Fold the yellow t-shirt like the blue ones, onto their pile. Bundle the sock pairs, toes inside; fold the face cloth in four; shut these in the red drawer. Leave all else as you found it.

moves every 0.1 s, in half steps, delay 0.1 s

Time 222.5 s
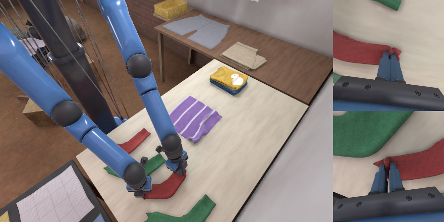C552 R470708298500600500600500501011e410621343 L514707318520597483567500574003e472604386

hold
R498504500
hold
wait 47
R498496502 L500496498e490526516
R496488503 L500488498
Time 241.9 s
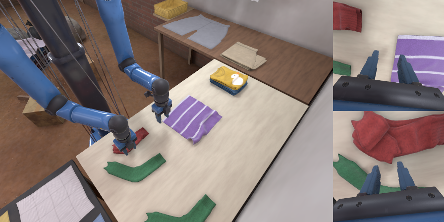C552 R450700344500600500573500569039e376643373 L492688383501600500572500569044e444644446

R498510502
R496516503
R497524505500500500497
R497526507
R497524505
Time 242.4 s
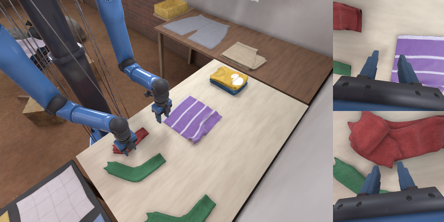C552 R450705345500600500573500569039e375643373 L492688383501600500572500569044e444644446

R496518503
R498512502
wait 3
R498502500500500500490
R498502500500500500490
R500502500500500500490
hold
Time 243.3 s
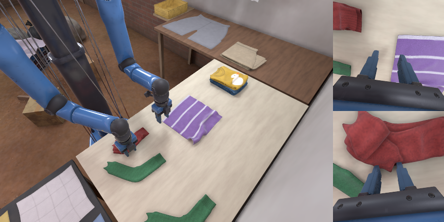C552 R449708346500600500572500569036e375643374 L492688383501600500572500569044e444644446

hold
hold
R500502500502500500492
R500502502
hold
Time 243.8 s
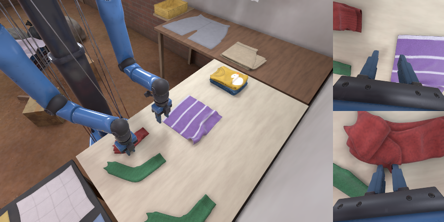C552 R449708346500600500572500569019e375643374 L492688383501600500572500569044e444644446

hold
R500502500500502500492
hold
hold
hold
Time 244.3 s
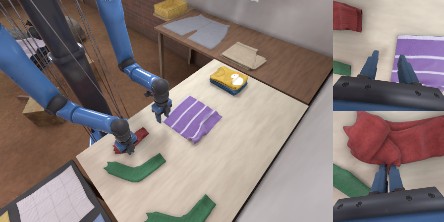C552 R449708346500600500573500568011e375643374 L492688383501600500572500569044e444644446

R500502502500500500495
R500502502500500500495
hold
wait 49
R500498500
R500494502500498500500
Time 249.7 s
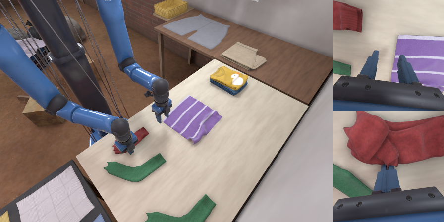C552 R450708346500600500573500569003e375643374 L492688383501600500572500569044e444644446

R500488502500496500500
R500482502500496498500
R501484506500494498500
R501488508500490500500
R502492510500488502500
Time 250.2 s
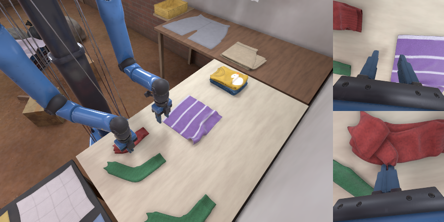C552 R450705347501600500570499571003e374644374 L492688383501600500572500569044e444644446

R502494510500486500500
R502494512500486500500
R502496514500486500500
R502498514500486500500
R500498514500488500500
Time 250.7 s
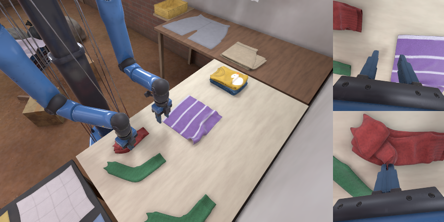C552 R450703350500600500560500580003e374644375 L492688383501600500572500569044e444644446

R502498514500488500500
R502500514500486500500
R500500514500486500500
R500502514500486500500
R502502512500488500500
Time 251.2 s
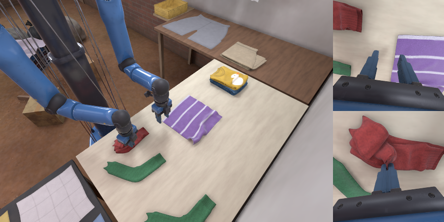C552 R451703354500600500550500587003e374644375 L492688383501600500572500569044e444644446

R502500512500490500500
R501500508500492500500
R501500504
R500500502
hold
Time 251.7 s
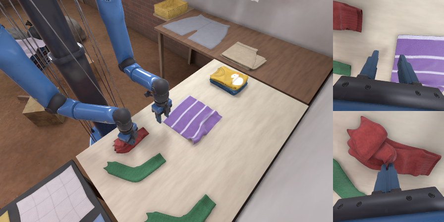C552 R451703356500600500542500591003e373644376 L492688383501600500572500569044e444644446

hold
R499502508500496500500
R500506514500492500500
R500506510
R499502504500498500519
R500500502
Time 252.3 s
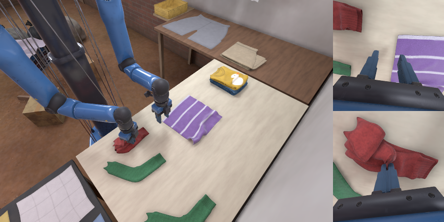C552 R451704359500600500539500592003e373644376 L492688383501600500572500569044e444644446

R502500500
hold
hold
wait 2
R500498500
R500494498
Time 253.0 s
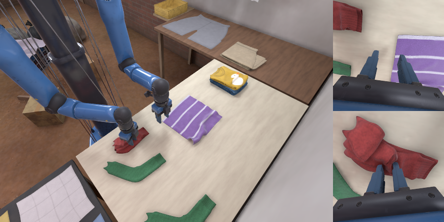C552 R451704359500600500538500592022e373644376 L492688383501600500572500569044e444644446

R502488498500504500500
R502482498500506500504
R500468498500512500500
R497458496500518500509
R495464495500526500500
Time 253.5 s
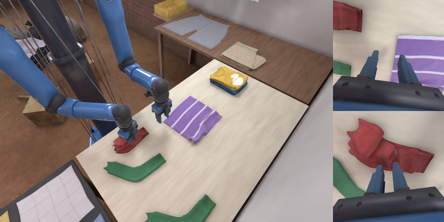C552 R451698358500600500545500589022e373644376 L492688383501600500572500569044e444644446

R491474495500534500509
R485480494500536500500
R481482493500536500505
R479484493500538500500
R475488496500538500505
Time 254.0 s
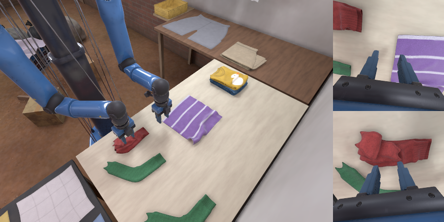C552 R448692356500600500572500570040e371644376 L492688383500600500572500569044e444644446

R475492496500536500500
R475496494500536500504
R477498493500536500500
R475500496502536502504
R475500496500538500500
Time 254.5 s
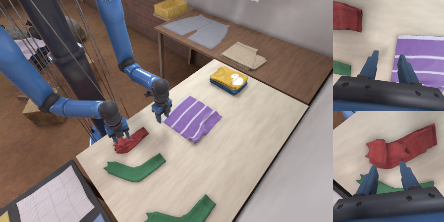C552 R441690355500600500592500540053e366645378 L492688383501600500572500569044e444644446

R475500496500538500503
R473500498500536500500
R473502498500536500503
R473502498500532500500
R477502497500528500500
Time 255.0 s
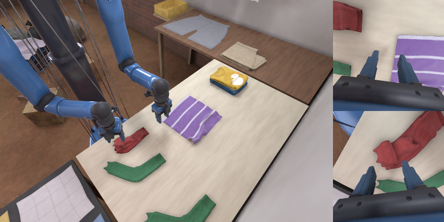C552 R433690354501600500600499505059e359645379 L492688383501600500572500569044e444644446

R484502498500520500500
R490502500500510500500
R496500501500504502500
hold
R500500500500500500500
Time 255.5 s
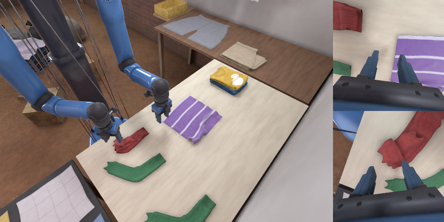C552 R430691354500600500600500492059e356645381 L492688383501600500572500569044e444644446

hold
hold
R498502502500498498500
R499508504499496496503
R497516507499494492500
R495522509500490490500
